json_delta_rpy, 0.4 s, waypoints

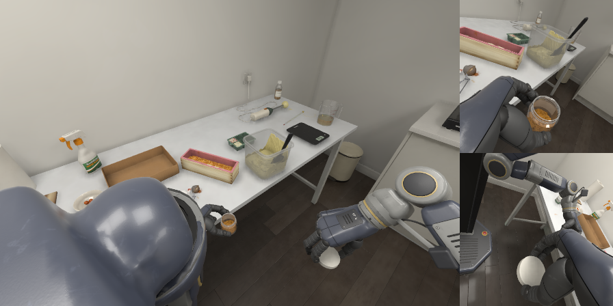R 397 99 210, -1 0 -100, -80 60 0, 47, tips 15 12 124, 24 74 125, 7 74 126, -10 42 56, -22 42 51. L 303 361 104, 66 -47 -59, -59 -81 -2, 44, tips 15 -14 125, 23 -73 126, 4 -72 126, -10 -43 56, -22 -41 51. Camera 86 69 677, 49 62 -61, 79 -62 0

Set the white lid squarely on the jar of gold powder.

{"right": {"position": {"x": -7.9, "y": 14.5, "z": 1.8}, "rotation": {"roll": -0.3, "pitch": -0.3, "yaw": 17.9}, "grip": 0.33, "thumb": {"thumb_x": 1.0, "thumb_y": 19.1, "thumb_z": -2.3}, "index": {"index_x": -1.1, "index_y": -9.1, "index_z": -2.1}, "middle": {"middle_x": -0.5, "middle_y": -10.2, "middle_z": -3.3}, "ring": {"ring_x": -0.2, "ring_y": 0.2, "ring_z": -0.4}, "little": {"little_x": 1.0, "little_y": -1.7, "little_z": 0.9}}, "left": {"position": {"x": 34.4, "y": -85.0, "z": 0.4}, "rotation": {"roll": 0.0, "pitch": 0.1, "yaw": -24.0}, "grip": 0.31, "thumb": {"thumb_x": 5.0, "thumb_y": -50.9, "thumb_z": -19.0}, "index": {"index_x": -1.9, "index_y": 26.3, "index_z": -8.5}, "middle": {"middle_x": 0.9, "middle_y": 24.9, "middle_z": -10.4}, "ring": {"ring_x": -0.1, "ring_y": -0.3, "ring_z": -0.2}, "little": {"little_x": 0.6, "little_y": 0.8, "little_z": 0.8}}}
